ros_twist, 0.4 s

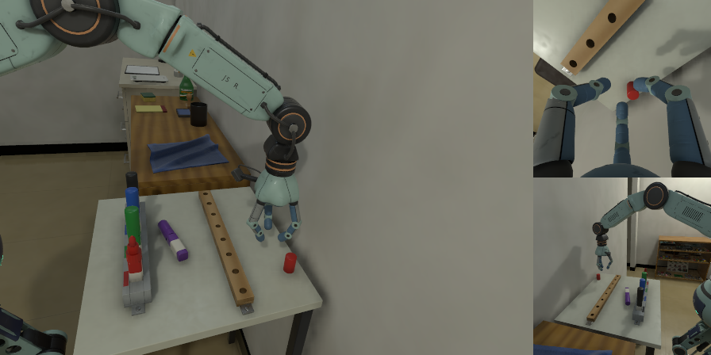R 617 -125 109, -1 -1 -100, 95 31 -1, 36, tips 0 -26 147, 22 13 146, -22 13 147. Base. Camera 375 -611 519, 36 81 -46, 93 -35 11

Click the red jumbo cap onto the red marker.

twist: {linear: {x: 0.111, y: -0.037, z: -0.085}, angular: {x: 0.02, y: -0.01, z: -0.28}}
gripper: {position: 0.036}
thumb: {thumb_x: 0.000, thumb_y: 0.000, thumb_z: 0.000}
index: {index_x: 0.000, index_y: 0.000, index_z: 0.000}
middle: {middle_x: 0.000, middle_y: 0.000, middle_z: 0.000}
cmd_vel: {linear: {x: 0.000, y: 0.000}, angular: {z: 0.000}}
